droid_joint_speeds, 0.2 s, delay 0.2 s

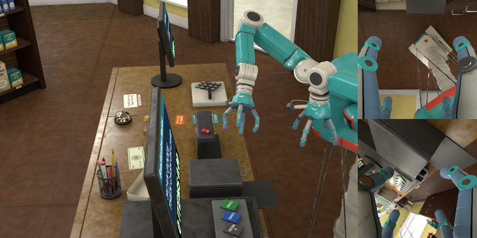R joints 32 116 -34 138 -91 26 114, 400 -332 217, 62 36 -69, -49 87 2, 92, tips 0 -53 123, 52 0 124, 0 52 124, -52 0 124. L joints 113 19 -71 86 -68 93 2, 348 -69 275, 0 0 -100, 0 -100 0, 126, tips 0 73 123, 73 0 123, 0 -73 123, -73 0 123. Torso joints 472. Camera 1560 536 1116, -60 -61 -51, -70 72 -4

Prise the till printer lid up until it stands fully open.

[-0.17, -0.90, 0.00, -0.06, -1.31, 0.17, 0.39, 0.27, 0.000, 0.000, 0.000, 0.000, 0.000, 0.000, 0.000, 0.000, 0.000, 0.000, 0.000, 0.000, 0.00, 0.01, 0.00, 0.01, 0.00, 0.00, 0.00, 0.00, 0.000, 0.000, 0.000, 0.000, 0.000, 0.000, 0.000, 0.000, 0.000, 0.000, 0.000, 0.000, 0.000]
